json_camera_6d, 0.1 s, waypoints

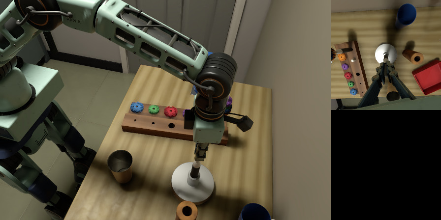R 93 116 685, -1 63 77, -4 77 -63, 7. Base. Camera 808, 1 -64 -77
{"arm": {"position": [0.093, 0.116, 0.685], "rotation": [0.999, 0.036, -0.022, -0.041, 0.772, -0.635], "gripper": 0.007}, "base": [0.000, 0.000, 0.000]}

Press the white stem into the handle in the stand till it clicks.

{"arm": {"position": [0.093, 0.116, 0.685], "rotation": [0.999, 0.038, -0.020, -0.042, 0.773, -0.633], "gripper": 0.000}, "base": [0.000, 0.000, 0.000]}
